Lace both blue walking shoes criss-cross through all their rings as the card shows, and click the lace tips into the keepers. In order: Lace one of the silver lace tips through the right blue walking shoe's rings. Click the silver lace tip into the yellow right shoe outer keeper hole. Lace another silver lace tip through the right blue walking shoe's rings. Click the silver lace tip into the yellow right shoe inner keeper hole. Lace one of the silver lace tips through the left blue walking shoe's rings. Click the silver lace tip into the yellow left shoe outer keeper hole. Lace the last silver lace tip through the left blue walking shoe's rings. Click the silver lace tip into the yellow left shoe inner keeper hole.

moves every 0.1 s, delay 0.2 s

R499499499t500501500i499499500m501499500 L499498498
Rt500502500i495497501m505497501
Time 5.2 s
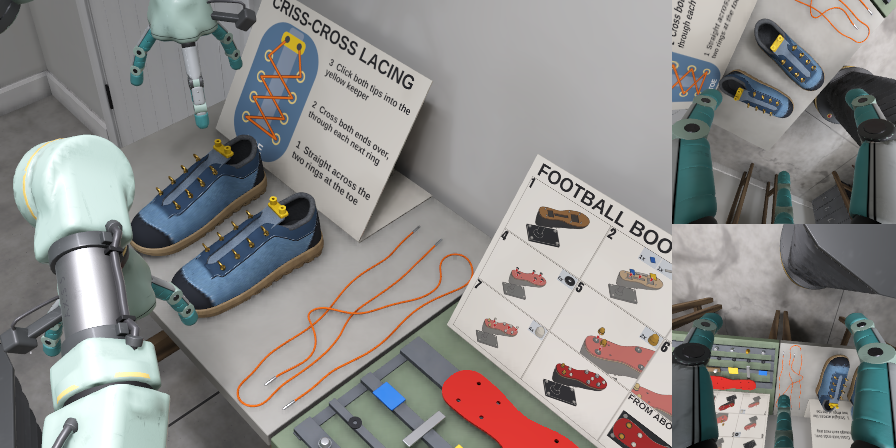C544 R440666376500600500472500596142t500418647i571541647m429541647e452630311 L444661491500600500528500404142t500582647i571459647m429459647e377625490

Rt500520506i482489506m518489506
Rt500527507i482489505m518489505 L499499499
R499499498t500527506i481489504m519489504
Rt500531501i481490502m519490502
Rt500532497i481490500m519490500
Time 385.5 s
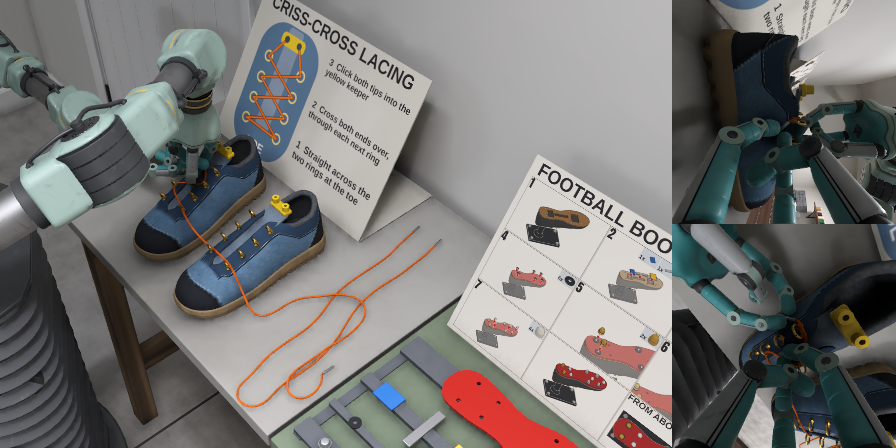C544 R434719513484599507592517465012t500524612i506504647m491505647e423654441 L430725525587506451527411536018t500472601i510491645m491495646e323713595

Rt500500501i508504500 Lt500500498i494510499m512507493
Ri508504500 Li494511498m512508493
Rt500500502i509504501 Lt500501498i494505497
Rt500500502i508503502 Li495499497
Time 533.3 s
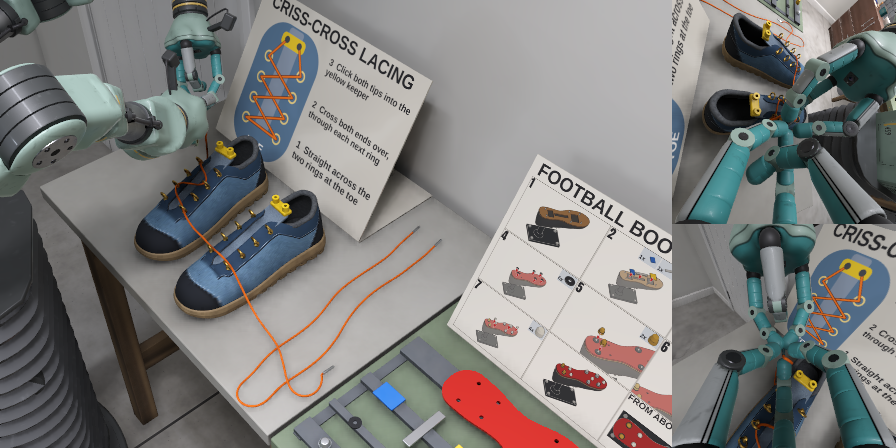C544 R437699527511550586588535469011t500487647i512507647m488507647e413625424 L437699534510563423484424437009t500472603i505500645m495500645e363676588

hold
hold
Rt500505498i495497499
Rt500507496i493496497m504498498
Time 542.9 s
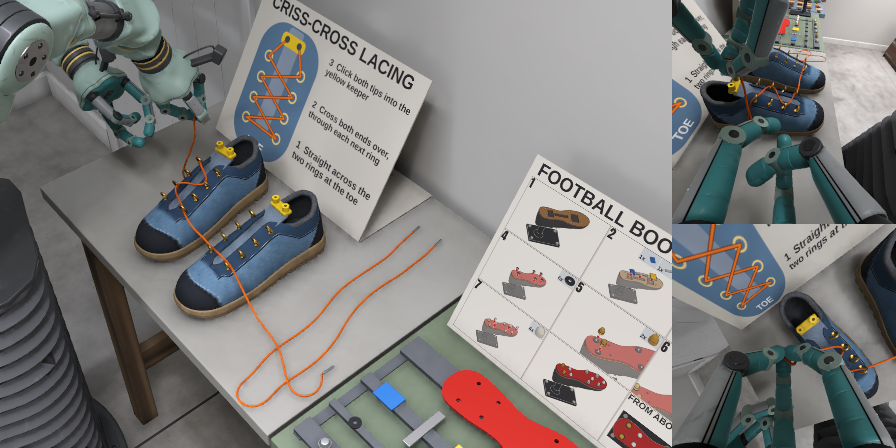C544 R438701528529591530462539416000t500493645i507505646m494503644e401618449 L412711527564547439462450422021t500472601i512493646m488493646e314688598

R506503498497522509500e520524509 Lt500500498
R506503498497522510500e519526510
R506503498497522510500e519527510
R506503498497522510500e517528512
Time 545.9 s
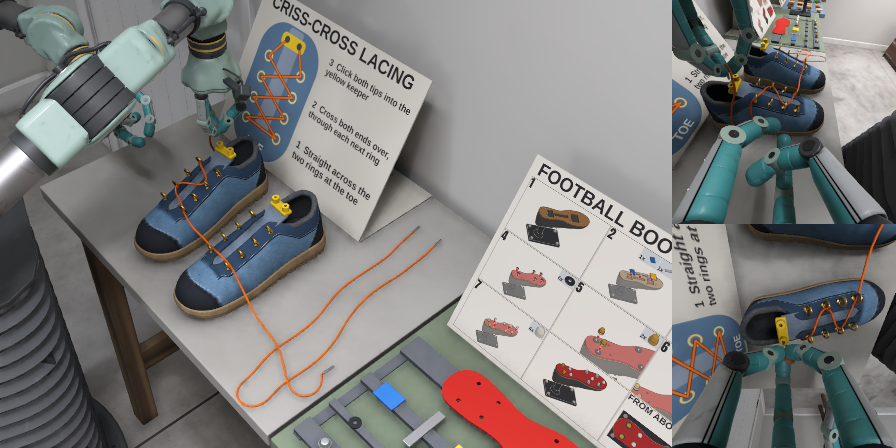C544 R445707527500600500402500482000t500493645i507504646m494502644e416647462 L412711527564547439462450422021t500472601i512493646m488493646e314688598

R498502499498500497500 Lt500500498
R498503499497500494500
R497505499496500492500
R497505499496500493500
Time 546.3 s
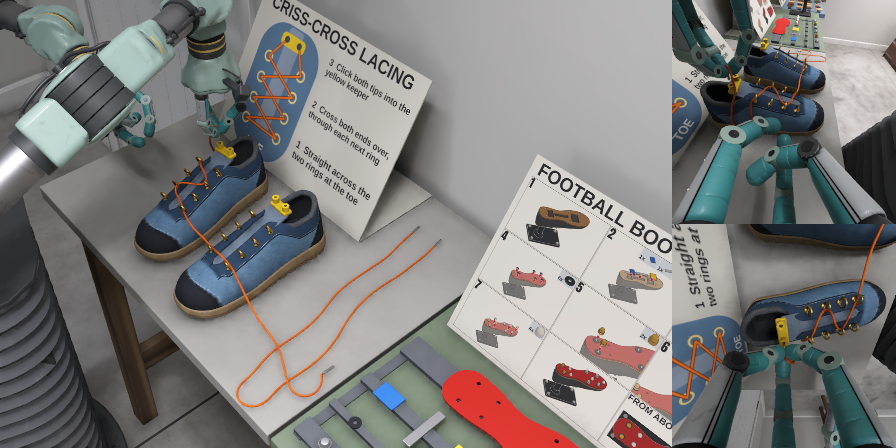C544 R445707527501600499402501482000t500493645i507504646m494502644e416647462 L412711527564547439462450422021t500472601i512493646m488493646e314688598

R498505499497500495500e499507506
R499504499e501509504 Lt500500501
R499503498e503508502 Lt500500502
hold
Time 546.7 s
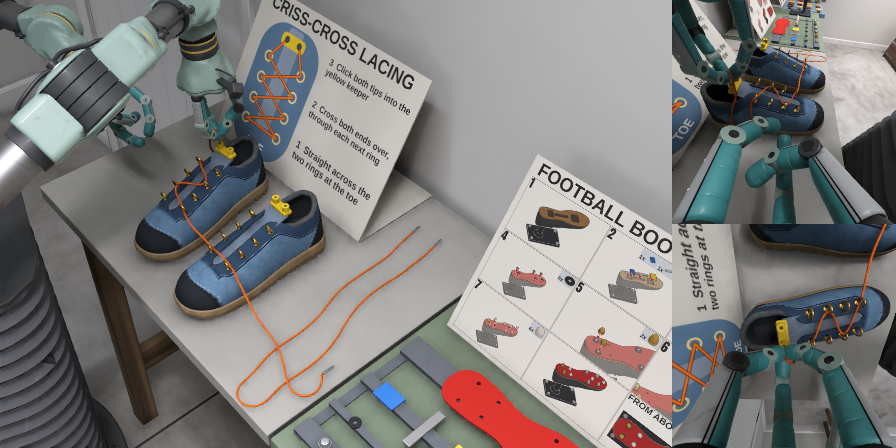C544 R445709527508600495402507482000t500493645i507505646m494502644e414647464 L412711527564547439462450422021t500472600i512493646m488493646e314688598

R499501498
R499501498
Lt500500498
hold
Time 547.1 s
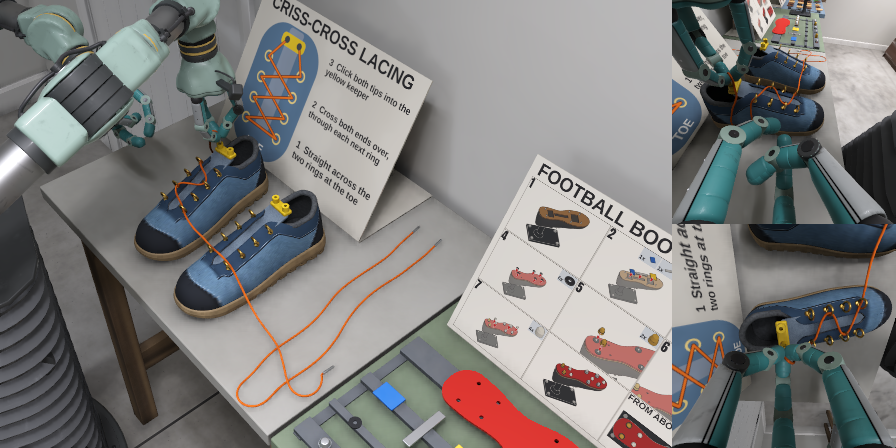C544 R445710527509599494402508482000t500493645i507505646m494502644e415648464 L412711527564547439462450422021t500472602i512493646m488493646e314688598

hold
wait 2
R499501498 Lt500500501
R500503498 Lt500500502
R500504498
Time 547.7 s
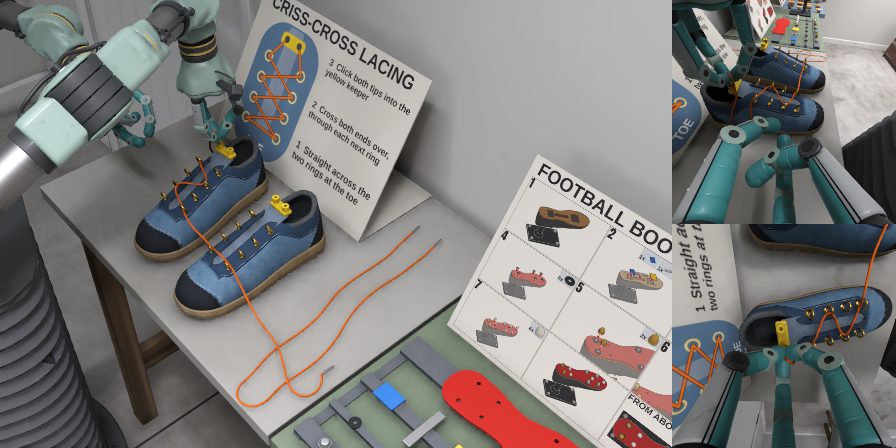C544 R445710527509599494402508482000t500493645i507505646m494502644e415648464 L412711527564547439462450422021t500472600i512493646m488493646e314688598

R500505498
R500505498
R499506498 Lt500500498
R499506498
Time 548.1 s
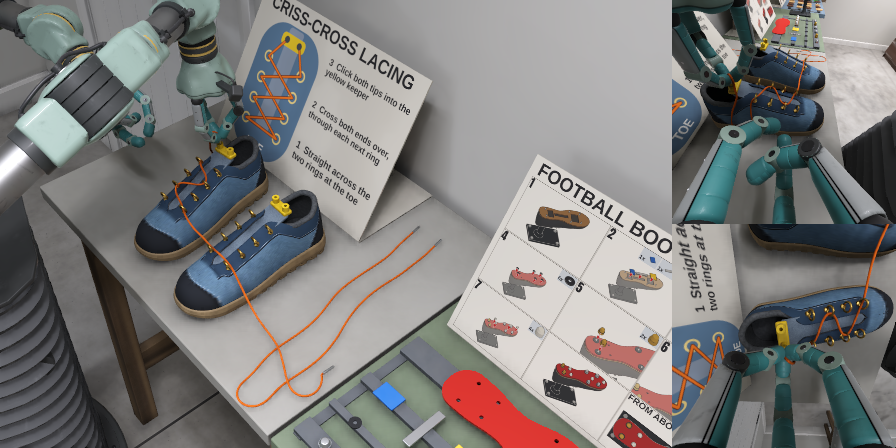C544 R445710527509599494402508482000t500493645i507505645m494502644e415648464 L412711527564547439462450422021t500472602i512493646m488493646e314688598

R499506498
R500506499t500504500i494496498m504500500
R500506499t500506500i491494496m507500500
Rt500508499i488492495m509500499 Lt500500501
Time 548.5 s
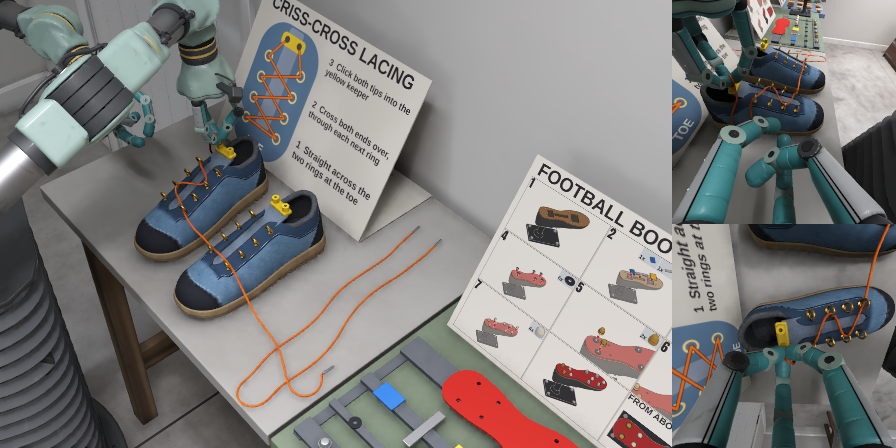C544 R445711527509599494402508482000t500493645i507505645m494502644e416648464 L412711526564547439462450422021t500472600i512493646m488493646e314688598

R499504498t500511496i488491493m511498496 Lt500500502
R499506498t500512494i486489491m513497494
Rt500513491i486489490m515496491
hold
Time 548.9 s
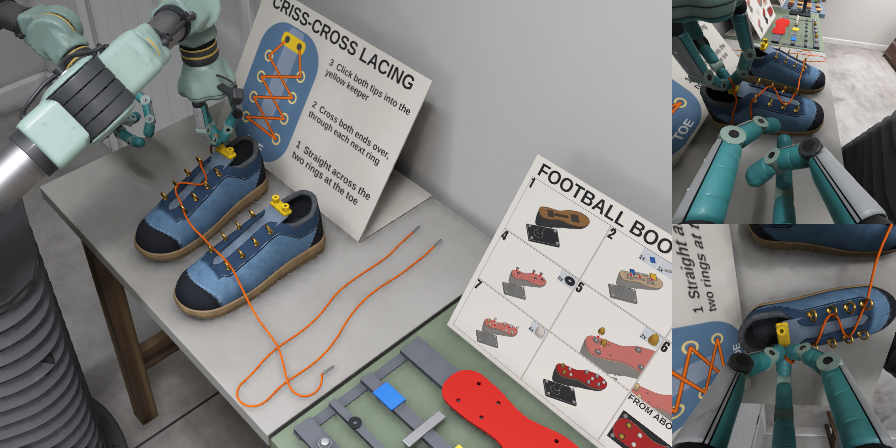C544 R445712527509599494402508482000t500493648i508505647m494503647e416649464 L412711526564547439462450422021t500472601i512493646m488493646e314688598

Lt500500498
hold
hold
hold
R499504498
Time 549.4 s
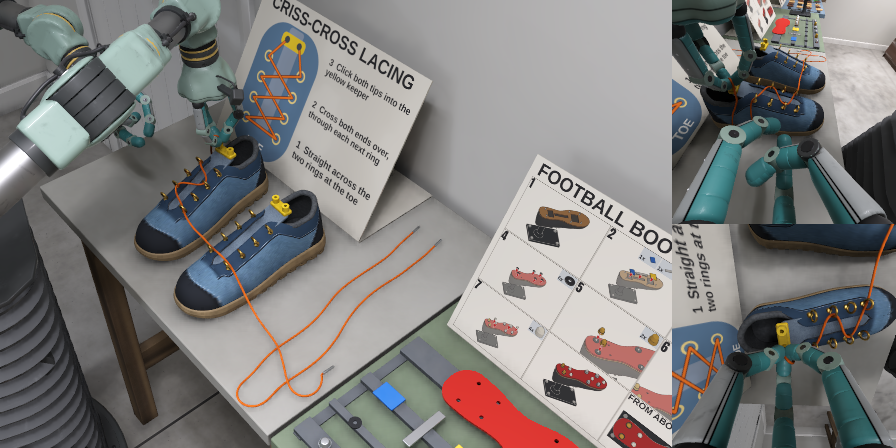C544 R445712527509599494402508482000t500494646i508505646m494503646e416649464 L412711527564547439462450422021t500472601i512493646m488493646e314688598

R499502498 Lt500500501
R498501498 Lt500500502
R498500498
hold
R498499498
Lt500500498
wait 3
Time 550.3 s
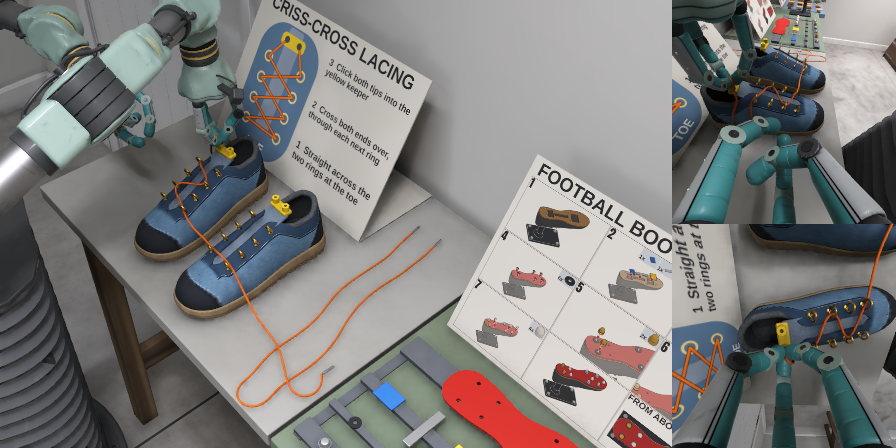C544 R445712527509599494402508482000t500493646i508505646m494503646e416649464 L412711527564547439462450422021t500472601i512493646m488493646e314688598

hold
R499498498 Lt500500501
R499497498 Lt500500502
hold
hold
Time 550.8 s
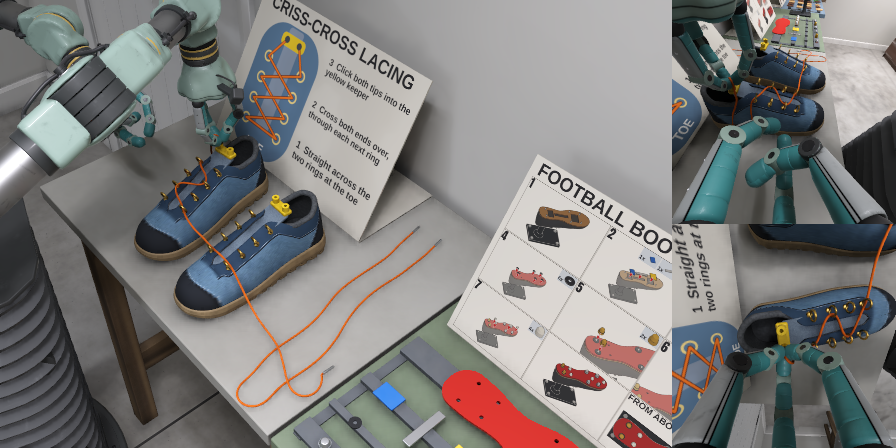C544 R445712527509599494402508482000t500493646i508505646m494503646e416649464 L412711527564547439462450422021t500472601i512493646m488493646e314688598

Rt500491500i506503500m493504500
Rt500491498i507504500 Lt500500498
Rt500490498i508504500m492504500
Rt500494500m494503500
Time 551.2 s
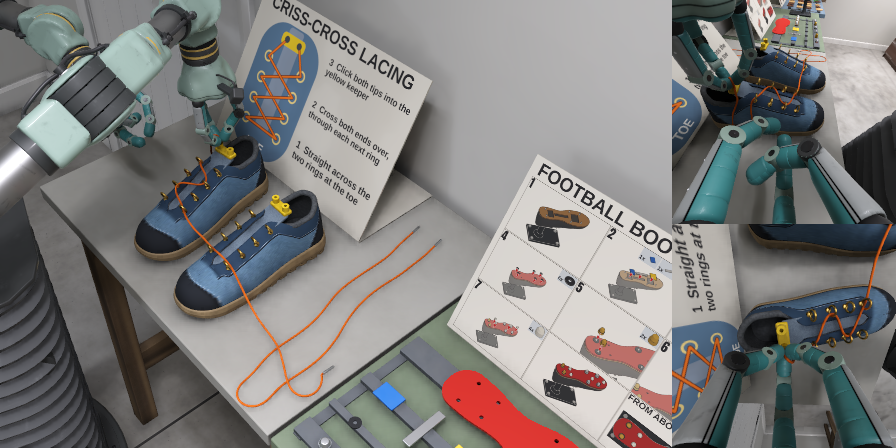C544 R445712527509599494402508482004t500490646i509506646m492504645e416649464 L412711527564547439462450422021t500472602i512493646m488493646e314688598

Rt500499502i501501501m498501501
Rt500502502i499499500
Ri498499500 Lt500500501
Lt500500502
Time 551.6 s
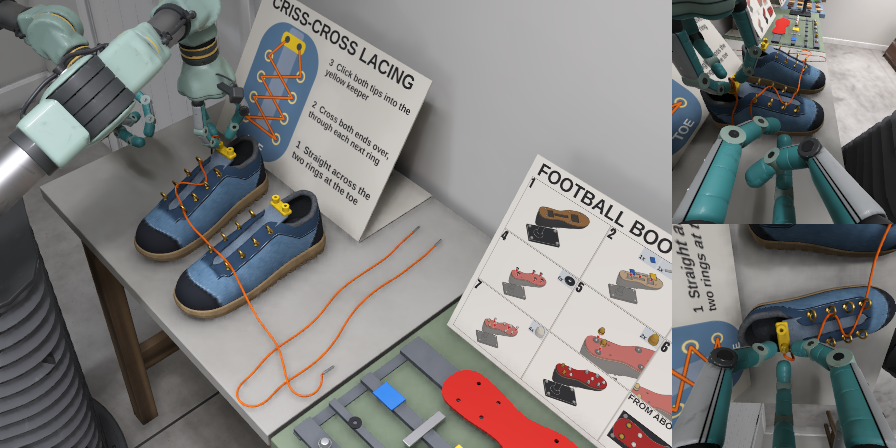C544 R445711527509599494402508482018t500483646i515509647m486508646e415648464 L412711527564547439462450422021t500472600i512493646m488493646e314688598

hold
hold
R499497498 L499498499503502501500
R499495498 L499496500506504503500t500500498
R499490498 L499494502510509507500
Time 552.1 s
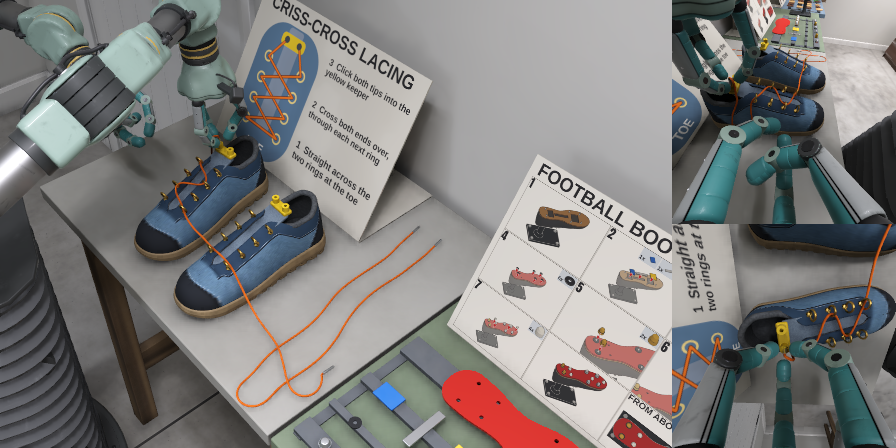C544 R445711527509599494402508482015t500485646i514508646m486508646e415649464 L412711527564547439462450422021t500472602i512493646m488493646e314688598

R499486497 L499492503514513510500
R499481496 L499492503517517513500
R500477495 L498492503519520515500
R501473492 L498494504519521516500t500500501
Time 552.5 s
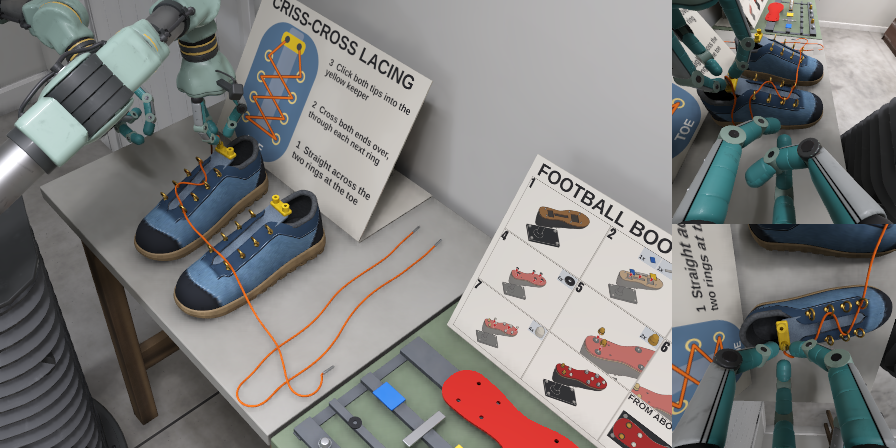C544 R445709527509599494402508482015t500485646i514508646m486508646e415648464 L412710528556556439459455421021t500472600i512493646m488493646e318685598

R503470490 L498494504518522516500t500500502
R503470487 L498496503517522515500t500500502
R503473487 L498496503515521514500
R503478488 L498497502512517512500
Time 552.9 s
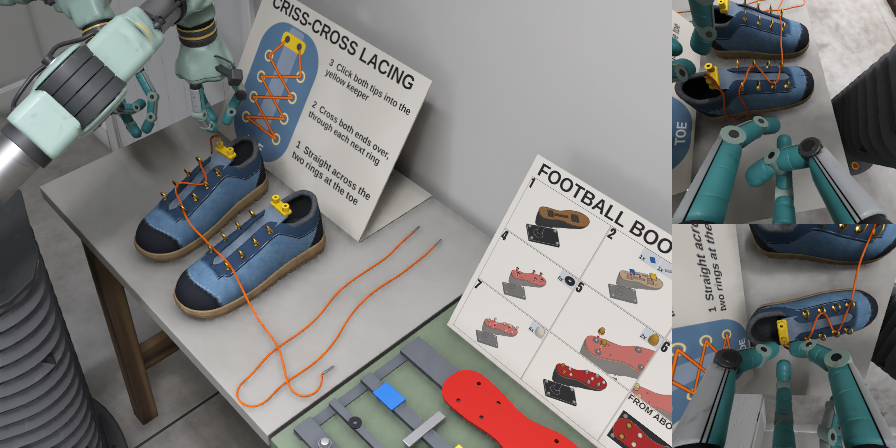C544 R446701526509599494402508482015t500485646i514508646m486508646e413644463 L411709529530576443447463423021t500472601i512493646m488493646e332676595

R501485491 L498497501509512509500t500500498
R500491494
L499499500
R499498498
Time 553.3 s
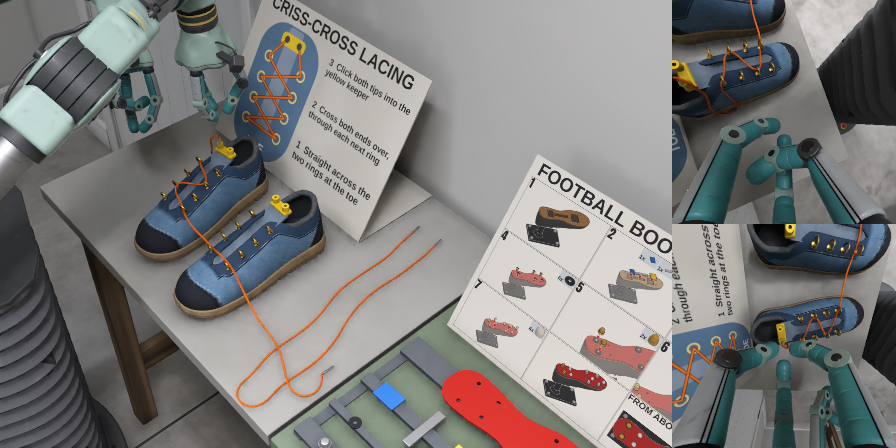C544 R447694522509599494402508482015t500485646i514508646m486508646e412640461 L410709531508587451437466430021t500472602i512493646m488493646e343669591

hold
R499499498 Lt500500501
Lt500500502
hold
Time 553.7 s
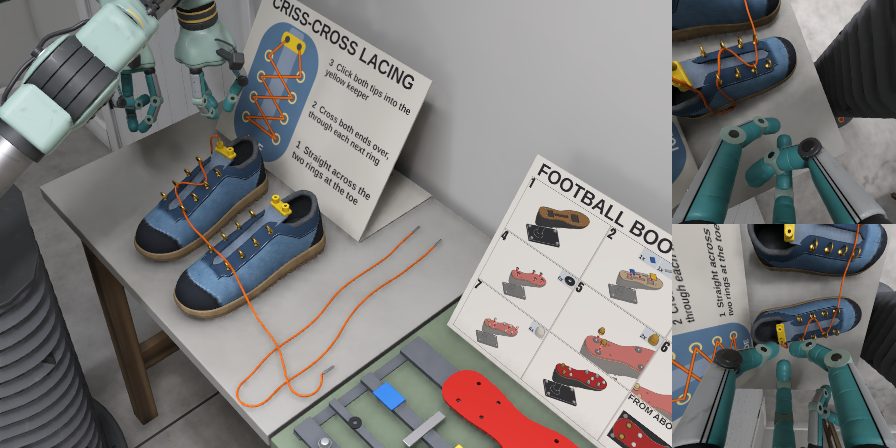C544 R447693522509599494402508482015t500485646i514508646m486508646e412639461 L409709531505588452436466431021t500472600i512493646m488493646e344667590

hold
Rt500520491i497498500m504498500
Rt500526483 Lt500500498
Rt500526480
Rt500521481
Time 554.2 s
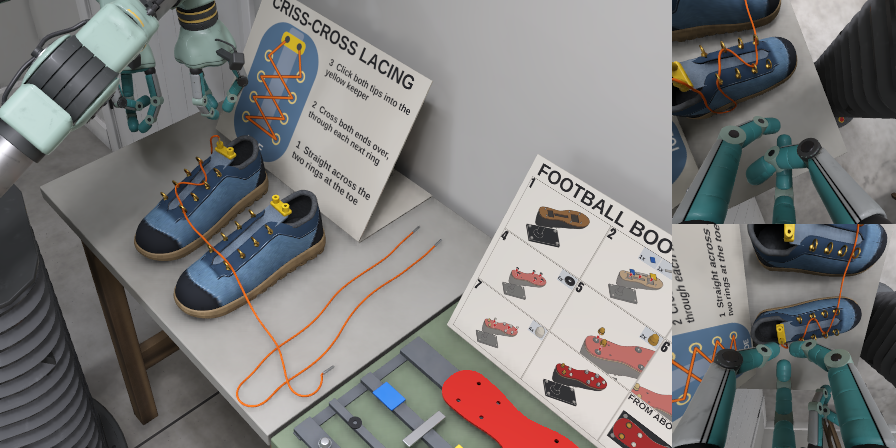C544 R447693522509599494402508482011t500490645i513507647m487507647e412639461 L410709531505588452436466431021t500472602i512493646m488493646e345667590

Rt500514486
Ri499500500
Rt500502494 Lt500500501
Rt500500496 Lt500500502
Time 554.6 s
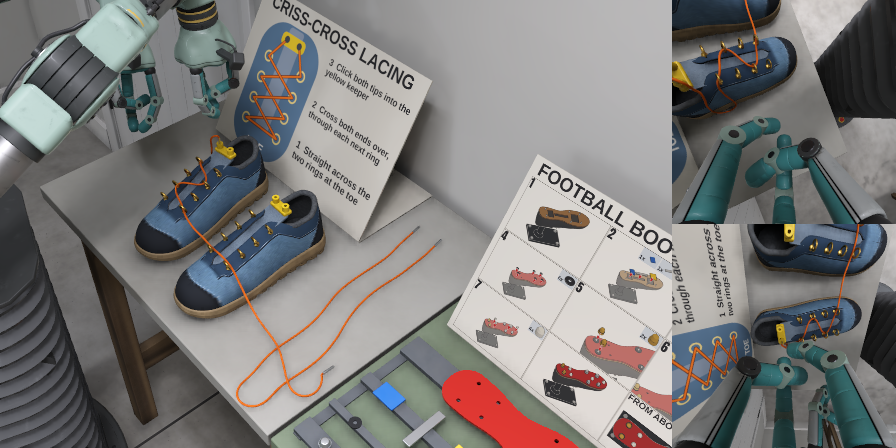C544 R447693522509599494402508482014t500521621i511506646m490506646e412639461 L410709531505588452436466431021t500472600i512493646m488493646e344667590

hold
Rt500500497
Rt500500496
Rt500500496 Lt500500498
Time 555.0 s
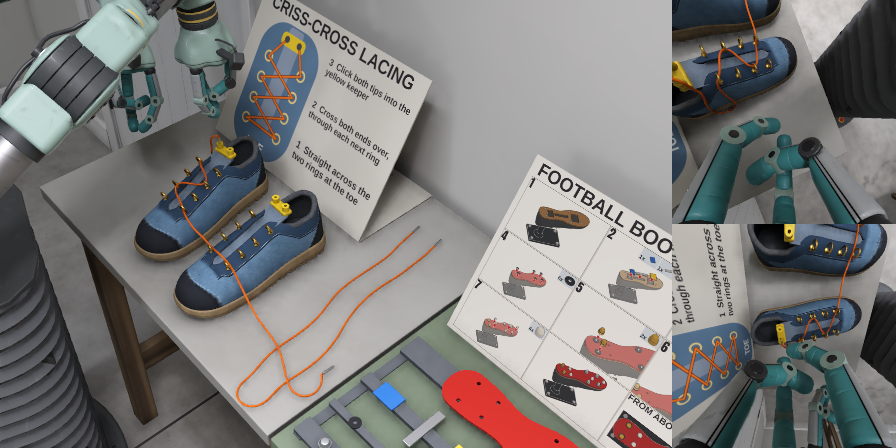C544 R447693522509599494402508482015t500523614i510506646m490506646e412639461 L410709531505588452436466431021t500472602i512493646m488493646e344667590

Rt500500497
hold
B499504495
B497515482
Rt500500501 Lt500500501 B494527468
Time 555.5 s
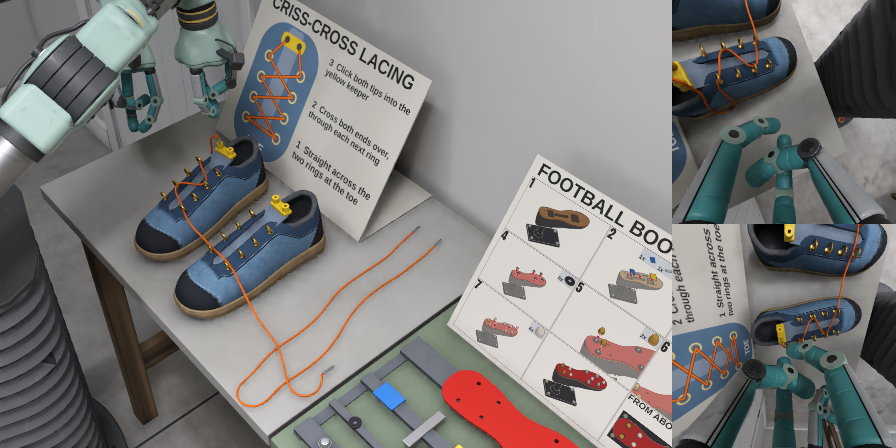C544 R447693522509599494402508482015t500524609i510506646m490506646e412639461 L410709531505588452436466431021t500472600i512493646m488493646e344667590

Lt500500502 B493532462
Rt500500501 B494526469
Rt500500502 B497513485
hold
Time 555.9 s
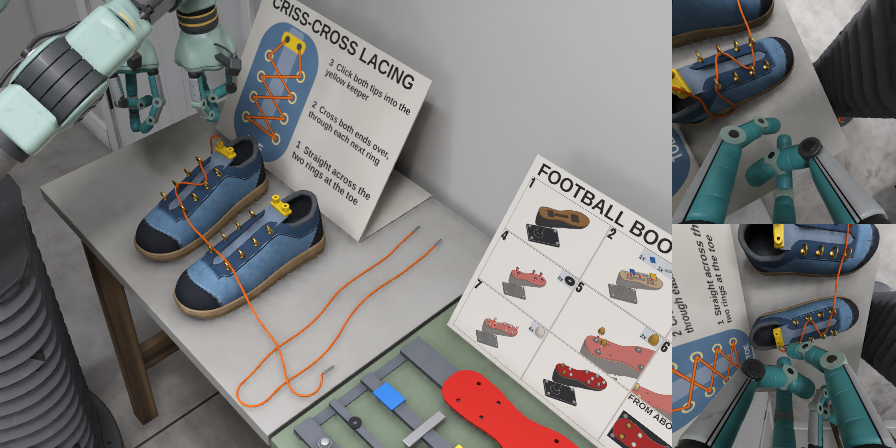C544 R447693520508599493401508490015t500524610i510506646m490506646e407639462 L410709532501588452431466436021t500472601i512493646m488493646e350668596

Rt500500502 Lt500500498
Rt500500502
Rt500500502
Rt500500502
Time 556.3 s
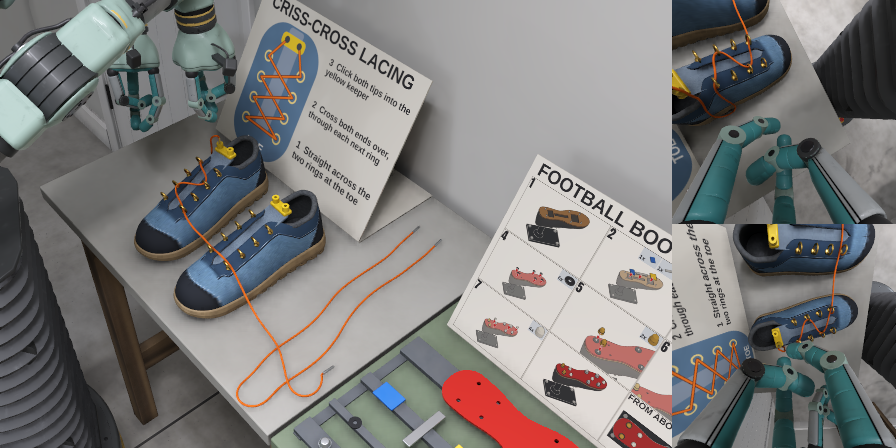C544 R447693519508599493401508492015t500524612i510506646m490506646e406639462 L410709531500588452429466438021t500472602i512493646m488493646e352667597

hold
Rt500500499 Lt500500501
Rt500500498 Lt500500502
hold
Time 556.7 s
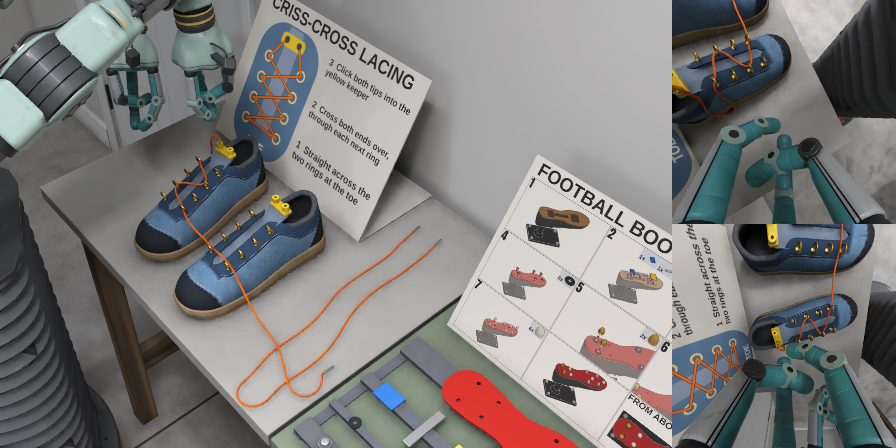C544 R446693520508599493401508492015t500524615i510506646m490506646e405639462 L410709533500588452429466438021t500472600i512493646m488493646e351668597

hold
Rt500500501
Rt500500502 Lt500500498
R499499497
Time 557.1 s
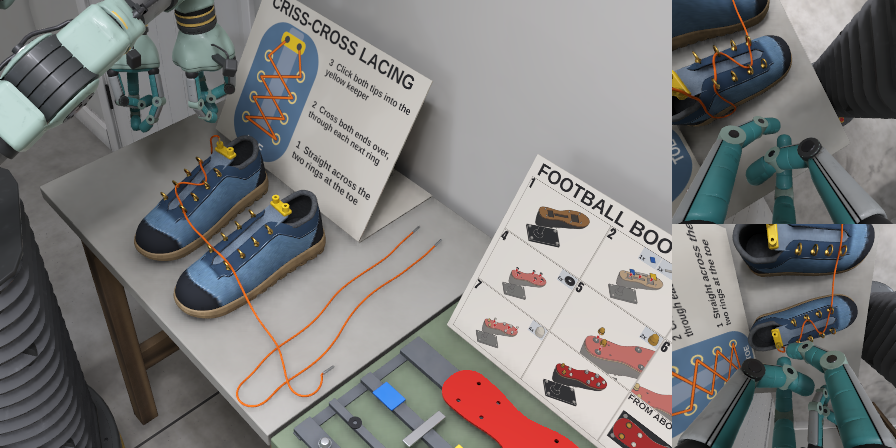C544 R447693519508599493401508492015t500524613i510506646m490506646e405639462 L410709532500588452429466438021t500472602i512493646m488493646e351667597

R501499491501499500500 L500499498
R505500483502497499500 L500498497
R512502468503494498500t500500499 L501498496
R518505454504490496500 L502498494t500500501
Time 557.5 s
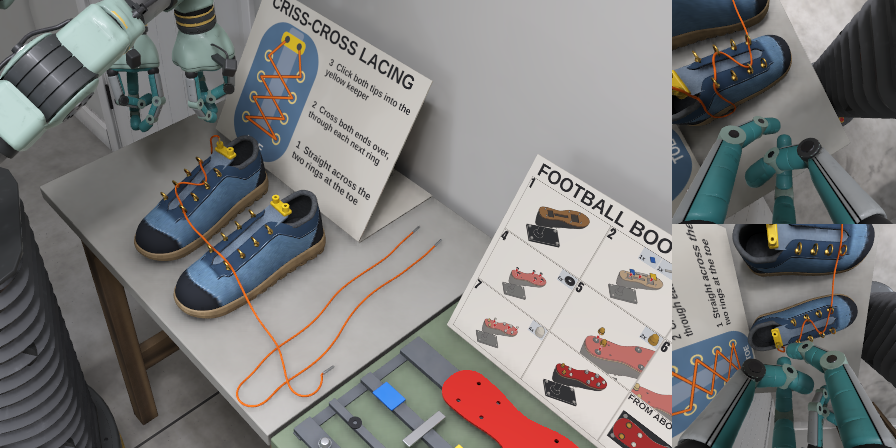C544 R447693519508599493401508492015t500524615i510506646m490506646e406639461 L410709532500588452429466438021t500472600i512493646m488493646e351667597

R523510440505487495500 L503498492t500500502
R526516432506485495500 L504498491500501500500
R528522428507485495500t500500501 L504497490
R529526427506485494500 L505497489
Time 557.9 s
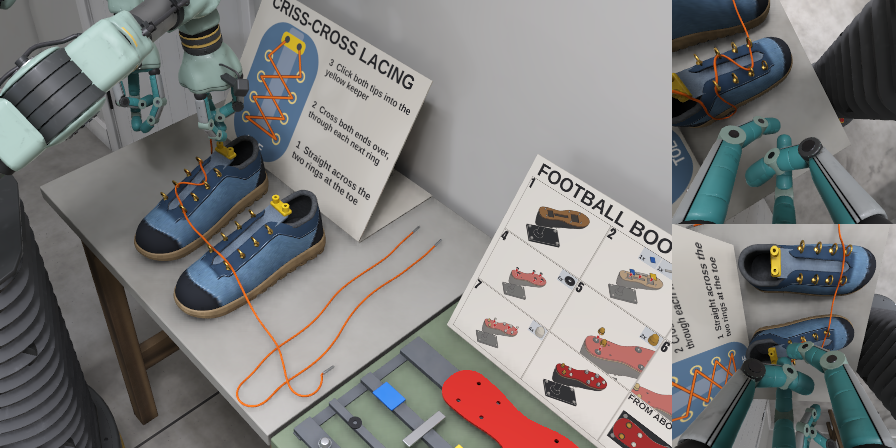C544 R452695506513599498402512483015t500524614i510506646m490506646e412635444 L411709531500588452429466438021t500471601i512493646m488493646e353667597

R529529427505486494500 L506496487t500500498
R529530427505486494500 L507496486500501500500
R529532428505487494500 L507496485
R529533428504487494500t500500499 L507497485
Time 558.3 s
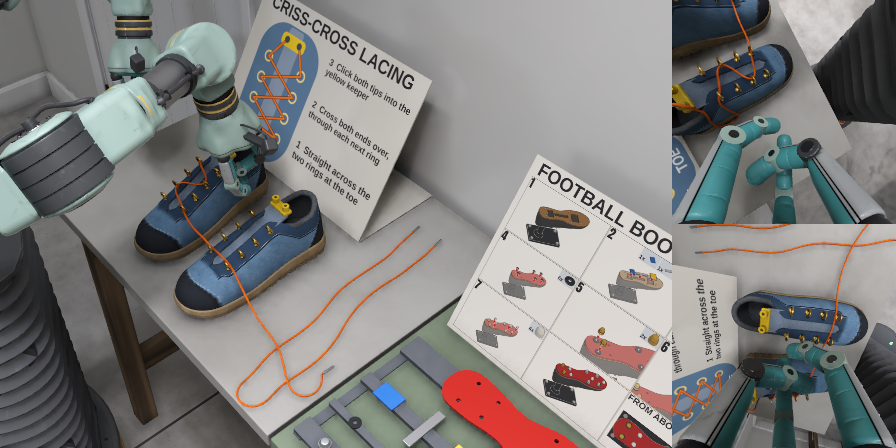C544 R462703483519598507408520468015t500524615i510506646m490506646e419637415 L413708528499588452429466439021t500472602i512493646m488493646e355667595

R528534429504487493500 L507497484500501500500
R528534430504487493500 L507497485t500500501
R527534431504487492500t500500501 L507497486500501500500t500500502
R526534434504487492500e490534449 L506497488500501500500
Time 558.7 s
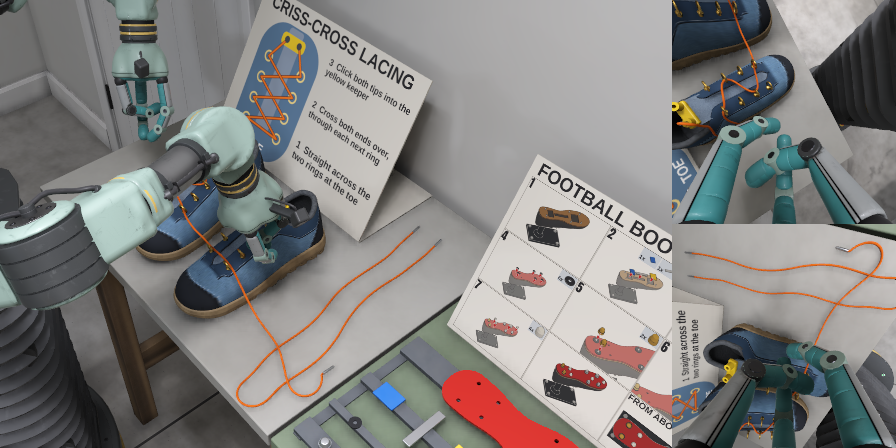C544 R472714459524596516415528455015t500524614i510506646m490506646e421646391 L415707523499588452428466439021t500472600i512493646m488493646e360666592

R523531441503488492500 L506497490
R520527448503490493500 L504497491
R516522459502493495500 L503497493t500500498
R512516469501495496500t500500499 L502497495t500501498
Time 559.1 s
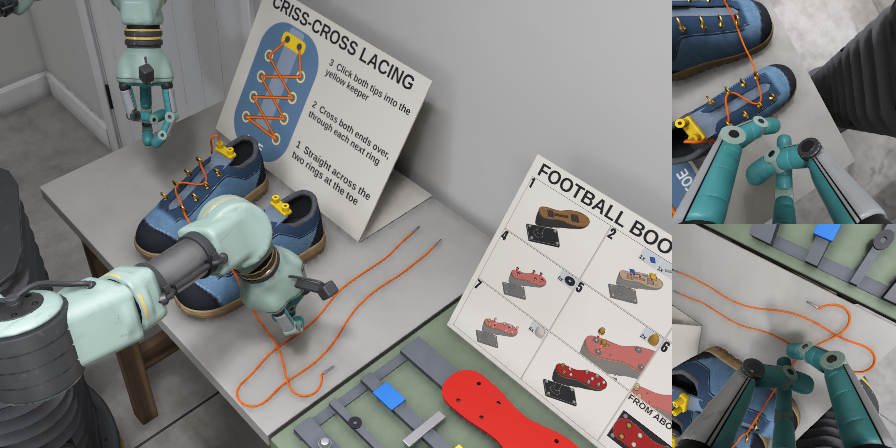C544 R481725437529593524426538445015t500524615i510506646m490506646e417657372 L418707518498588452427466440021t500472602i512493646m488493646e364666589

R508510480 L501498497
R504505488 L501498498500500500500
L500499499
R499500498t500500501 L499499500t500499501
